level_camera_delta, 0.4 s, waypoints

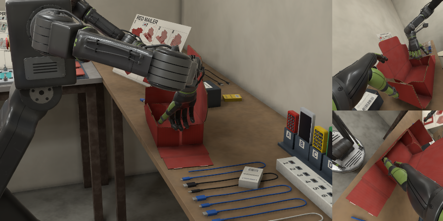R 45 603 1421, 13 95 -29, -27 31 91, 0, tips 64 96 79, 23 80 105, 5 85 111, -14 78 106, -32 68 91. L -24 509 1759, 39 72 -57, -60 67 44, 96, tips 15 13 123, 24 -106 124, 6 -106 125, -10 -40 66, -22 -39 60. Base. Camera 1471, 0 35 94, 100 1 0

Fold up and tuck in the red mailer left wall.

R500509496496500501500t500500500i502504501m499500500r500505502l500501500 L496520510489521483500t500500500i500500500m500500500r500500500l500500500
